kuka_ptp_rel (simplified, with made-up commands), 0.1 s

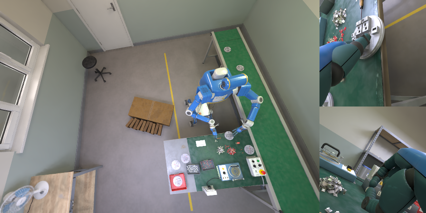R joints 15 32 -49 107 -50 -59 96, 590 -110 84, 74 7 -67, 67 -21 71, 0, tips 18 36 106, 19 53 108, 6 39 66. L joints 27 56 -40 103 58 -57 -21, 543 235 29, 10 25 -96, -53 83 16, 31, tips 55 -104 74, 27 -145 95, 4 -153 102. Torso joints 602. Base. Camera 555 -713 1709, -32 -4 -95, 17 98 -9

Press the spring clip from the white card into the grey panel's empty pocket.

R: PTP_REL {A1 0.97, A2 0.77, A3 -1.25, A4 0.25, A5 0.66, A6 1.48, A7 -2.39}
L: PTP_REL {A1 0.01, A2 -0.01, A3 0.00, A4 -0.05, A5 0.02, A6 0.01, A7 -0.03}
L: GRIP(28.2)
